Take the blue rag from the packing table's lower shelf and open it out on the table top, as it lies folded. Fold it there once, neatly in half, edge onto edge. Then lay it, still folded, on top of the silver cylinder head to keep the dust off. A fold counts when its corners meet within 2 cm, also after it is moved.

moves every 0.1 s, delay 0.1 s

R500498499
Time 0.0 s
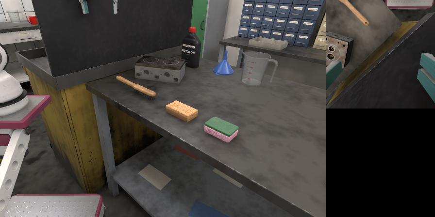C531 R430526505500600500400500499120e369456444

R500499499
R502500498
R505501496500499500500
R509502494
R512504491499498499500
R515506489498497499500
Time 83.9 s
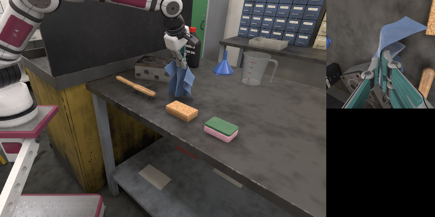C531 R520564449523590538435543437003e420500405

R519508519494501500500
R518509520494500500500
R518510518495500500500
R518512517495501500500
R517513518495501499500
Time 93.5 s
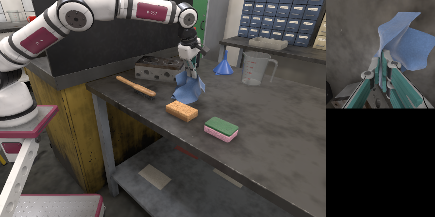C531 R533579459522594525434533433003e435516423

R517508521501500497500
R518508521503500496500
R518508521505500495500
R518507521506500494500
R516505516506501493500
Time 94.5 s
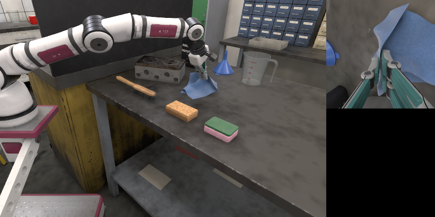C531 R549587477533588534439548437003e444535435

hold
R499498500
hold
hold
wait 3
R498493497
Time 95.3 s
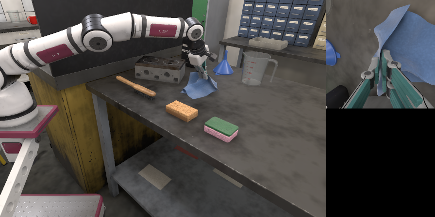C531 R549587477534588535439548437003e443534434

R496488495
R495483492501500501500
R494481491
R493480489501500501500
R492481488500500502500
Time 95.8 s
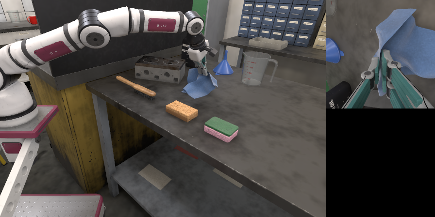C531 R547580474533587536438548438003e442530432

R492482488499500503500
R491482488499499503500
R492485489499499502500
R494488491499500502500
R496493495
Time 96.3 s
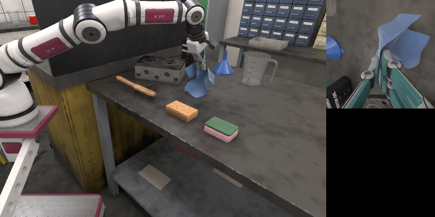C531 R543572468529589535437545437003e440526429

hold
hold
hold
hold
hold
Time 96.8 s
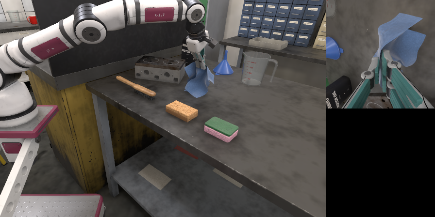C531 R543571468528590534436544437003e440526430

hold
hold
hold
hold
hold
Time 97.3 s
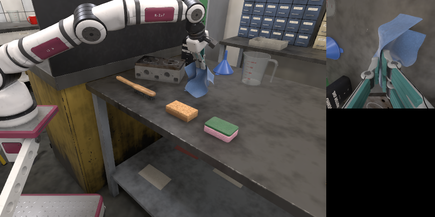C531 R543571468528590534436544437003e440526430

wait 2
R502502503501500499500
R505507508501500497500
R508512512500500496500
R510513513500501496500
R511515514499501495500
R510515514498501494500
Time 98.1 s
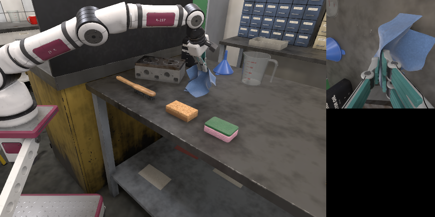C531 R546577472532588535438547437003e441529432

R510516514497502494500
R510517515497502495500
R510516516497502494500
R510514514496502494500
R508511512497501495500
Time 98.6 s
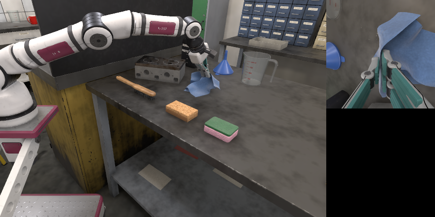C531 R553587481542586529441550437003e443533438

R506510509498501495500
R502509502499501498500
R496511497
R492511492499500501500
R490509490
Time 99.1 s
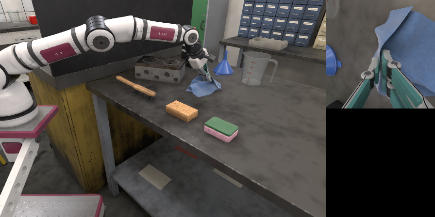C531 R555594484547585525443551436003e443536442

R492505492
R494503494
R497500498
hold
hold
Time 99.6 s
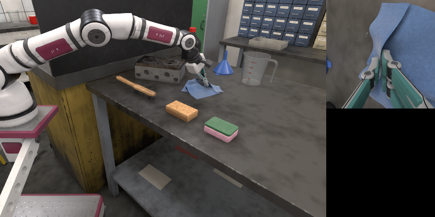C531 R552598481546585524442550435003e442531438

hold
hold
R501496501500500500515
R503494504500500500533
R505492506
R505490506500500500524
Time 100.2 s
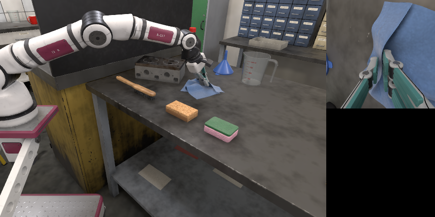C531 R553597482546585524442550435016e442532439

R503487503
R501481501500500499504
R499472497500500500500
R498468492499500502516
R495472482497500503500
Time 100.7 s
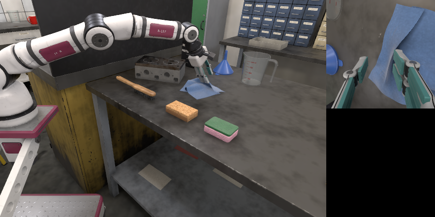C531 R554589484546585524442549435044e442534442

R492481473495500504522
R491485467493501505500
R490488467493501505521
R489489468493501504500
R490489468493501504512
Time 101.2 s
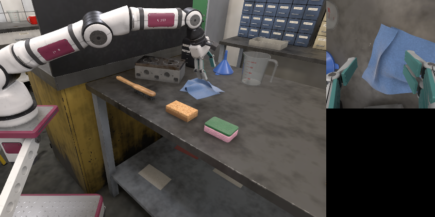C531 R551579470539591515438538431088e442532440

R492491475494501504500
R494493482495502503500
R495496489
hold
R499498499
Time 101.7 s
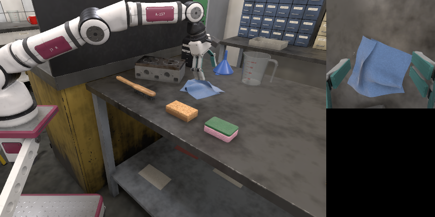C531 R547576458535594505435528430099e441529438

hold
hold
R498501499501504501460
R497505499502508502460
R496509499503512502460
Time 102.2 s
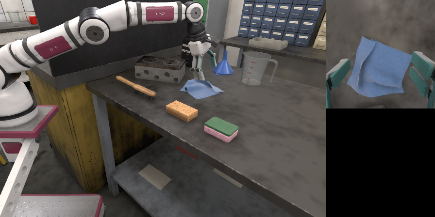C531 R547576458534594505433528431098e441529438

R496511498504514503460
R495511497505515504462
R495513498505516504500
R495511498504516503500
R496512499504515504500
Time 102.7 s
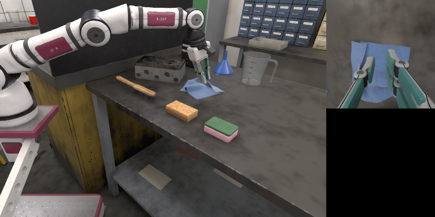C531 R546583457529596504416528454020e442531438

R496512498504515504500
R495515498504515504500
R496516498504512503500
R497519498503509502500
R497515499501505501500
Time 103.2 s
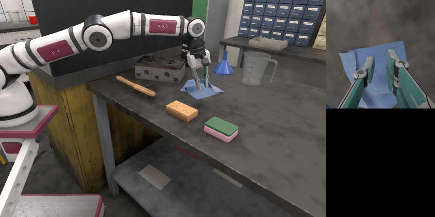C531 R544592457524597504405524480020e443535438

R498510499
R499504500
hold
R499498500
hold
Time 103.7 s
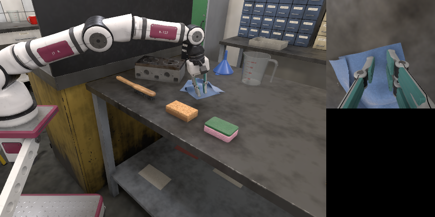C531 R543598457523597503404523485020e443535438

R499498499
R499500499
R499502499500501500500
R499502499
R499502499e501502495
R499498499e500501500
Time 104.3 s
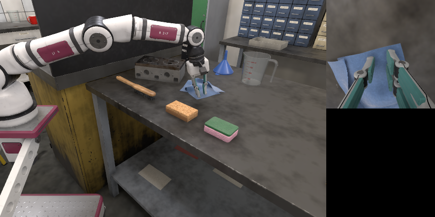C531 R543599457523597503404523486020e443535438

hold
hold
hold
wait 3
R500499499
R500500499
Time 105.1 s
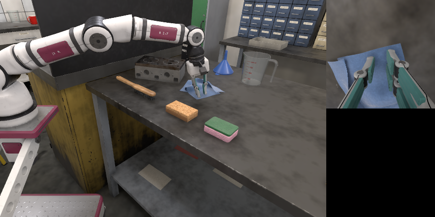C531 R543599457523597503404523486020e443536438

hold
R499501499
R500501495
R501501489
R501501484
R501501482
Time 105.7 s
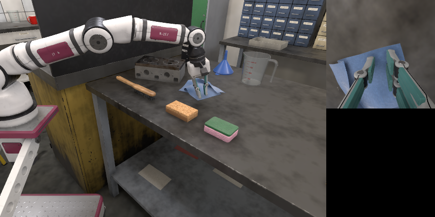C531 R544599454523597503404523486020e444536437

R501501480500501500500
R501501479500502500500
R501501478499502500500
R501501477499502500500
R501501476500503500500
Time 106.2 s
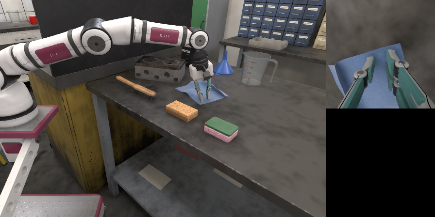C531 R545599444523597502403523488020e444537432

R501501476500504499500
R501501476500504499500
R500501477500504499500
R500501479500504500500
R501501481500504500500
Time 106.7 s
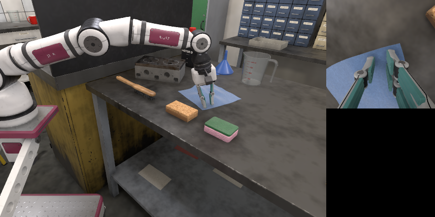C531 R546599432524597501403524495020e444536426

R501501484500504499500
R500501487500503499500
R499501491
hold
hold
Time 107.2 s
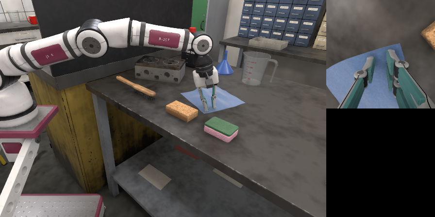C531 R547599426524597500403524500020e444536423

R499499499500500500506
R499490501
R497480506499498501509
R492480519499492502500
R488489533498487504512
R486496539498486505500
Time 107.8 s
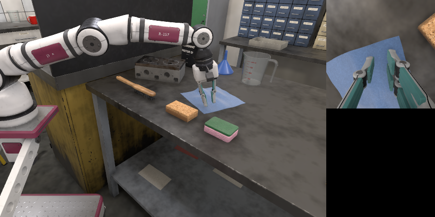C531 R545593430523597501403523494028e443534426

R485498541498485505500
R485498539498485505500
R485499539498485505504
R488506530498488504500
R491512522499492503500
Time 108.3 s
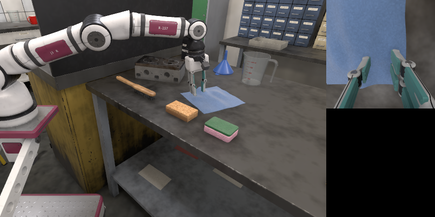C531 R538593452513599501407513467036e443534436

R495513510500496502500
R498510503
R499504499
hold
hold
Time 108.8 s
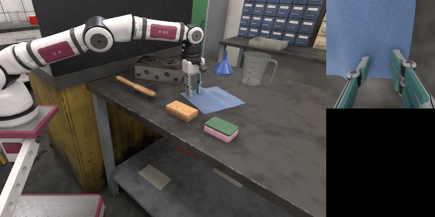C531 R535599458510599501409510459036e443536439

R499499499
R499500499
hold
R500501499
R499501499
R494502499500500502500
R490502500499500504500
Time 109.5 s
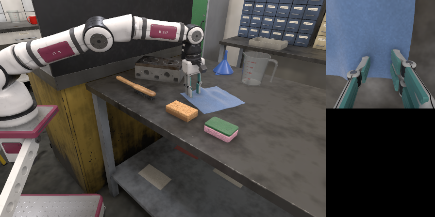C531 R535599458509600501409509460036e443536439

R486502501499499505500
R483502502499498506500
R481502501499496505500
R479501502500495502500
R477501502500493501500
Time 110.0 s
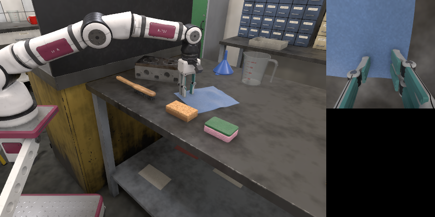C531 R527600459501600500410501455036e442533439

R477500502500491500500
R477501502500490500500
R478501501500489500500
R479501502501489500500
R480500502501489500500
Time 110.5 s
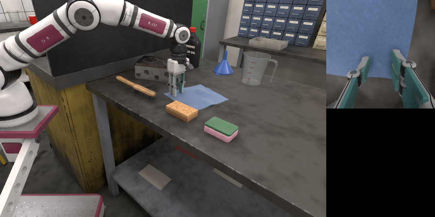C531 R516600460500600500420500440036e435517435

R483501501500489500500
R486501500500490500500
hold
R496500500
hold
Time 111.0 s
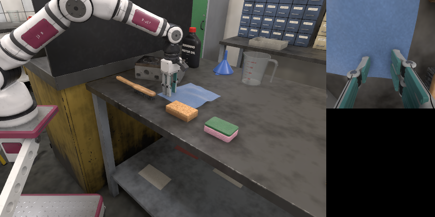C531 R510600461500600500429500429036e431510432

hold
hold
R499490499500499500508
R501479499500499500519
R512469496
R522468493500500500522
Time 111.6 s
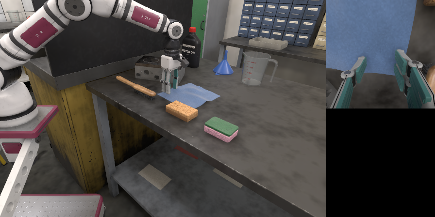C531 R510594460500600500430500429055e430509432

R528474490
R531481490
R533484489501500497514
R534484489501500493500
R531484489501500489513
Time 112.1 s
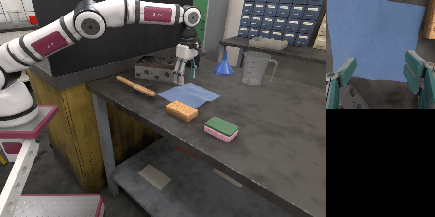C531 R527582456503600501430503429085e439524436

R528487491501500488500
R523488491501500488506
R518491494501500491500
R510492496501500494500
R504497499500500497500
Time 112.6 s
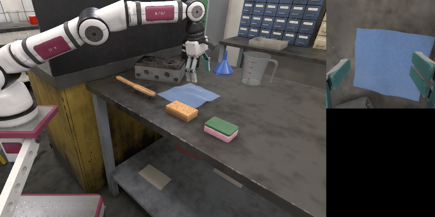C531 R540577452521598503432517429100e441529436

hold
hold
hold
R494507503500502503460
R487516507500503507500
R482524512500505510500
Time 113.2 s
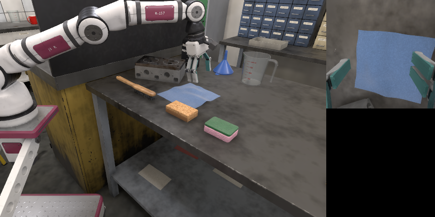C531 R539578452521598502431516429099e441529436

R479528513499506512500
R479534512499505511500
R483534509500504509500
R490524504
R497513502500501502500
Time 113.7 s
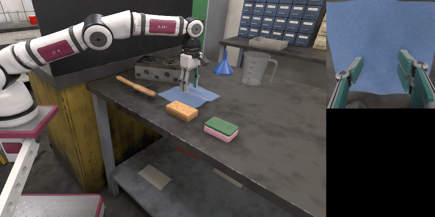C531 R530595459502600500423502436060e443535440

R499503499
hold
hold
hold
hold
R499500499
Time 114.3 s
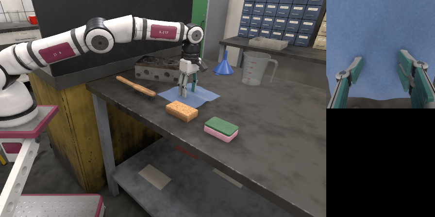C531 R529599459500600500423500437060e444537440

R499501499
R499502499
R499502499
R499503499
hold
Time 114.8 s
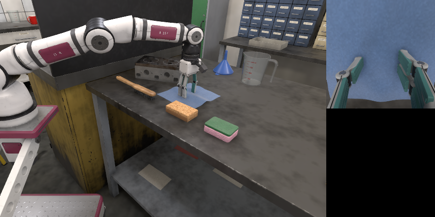C531 R529600459500600500423500437060e444537440

hold
R499502500500499500490
R500502500
R500503500500500501490
R499503500500500501490
